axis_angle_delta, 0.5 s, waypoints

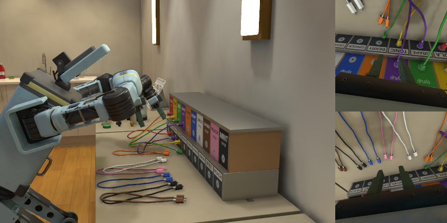R 480 -95 230, 27 1 -96, -1 100 1, 38. L 633 180 200, 50 -10 -86, 19 98 -1, 38. Base. Camera 309 -1543 557, 19 96 -19, 98 -20 -1

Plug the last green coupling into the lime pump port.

right position: 0.0 0.0 0.0; rotation: -0.45 0.82 -0.34 0.2
left position: 6.3 -4.8 -8.2; rotation: -0.22 -0.83 -0.51 12.0
base: 0.0 0.0 0.0
